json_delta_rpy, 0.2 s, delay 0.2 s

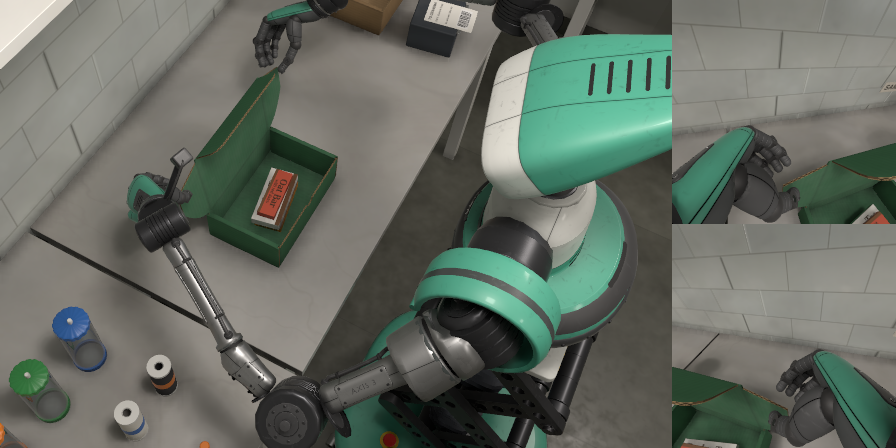R 591 -186 212, -9 64 -76, 99 1 -12, 26, tips 15 27 124, 21 67 125, 4 69 125, -12 66 121, -28 68 109. L 589 157 214, -8 -65 -76, -99 0 10, 28, tips 15 -26 124, 21 -69 125, 4 -69 125, -12 -66 122, -28 -69 109. Base. Camera 70 706 1321, 19 -48 -85, -89 -46 6

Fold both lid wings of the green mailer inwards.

{"right": {"position": {"x": -1.5, "y": 7.2, "z": -8.4}, "grip": 0.17, "thumb": {"thumb_x": -0.1, "thumb_y": 1.7, "thumb_z": 0.2}, "index": {"index_x": 0.0, "index_y": -2.3, "index_z": 0.2}, "middle": {"middle_x": 0.0, "middle_y": -3.1, "middle_z": 0.0}, "ring": {"ring_x": 0.0, "ring_y": -1.7, "ring_z": 0.1}, "little": {"little_x": -0.1, "little_y": -2.1, "little_z": 0.0}}, "left": {"position": {"x": -0.4, "y": -7.5, "z": -8.7}, "grip": 0.19, "thumb": {"thumb_x": 0.1, "thumb_y": -1.1, "thumb_z": 0.0}, "index": {"index_x": 0.0, "index_y": 1.6, "index_z": 0.0}, "middle": {"middle_x": 0.0, "middle_y": 3.1, "middle_z": 0.0}, "ring": {"ring_x": 0.0, "ring_y": 2.0, "ring_z": 0.0}, "little": {"little_x": -0.1, "little_y": 2.8, "little_z": 0.0}}}
